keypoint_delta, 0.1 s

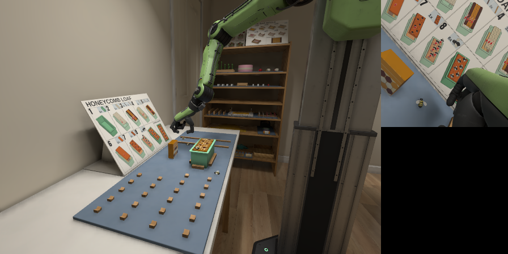R -38 250 845, 4 99 16, -99 1 15, 21, tips 17 22 107, 17 72 108, 6 43 74, -10 40 66. Base. Camera 330, 0 25 97, 100 1 0

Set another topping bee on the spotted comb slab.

R494511554506501490499501500t500499501i500500500m500500500r500500500 B500500500
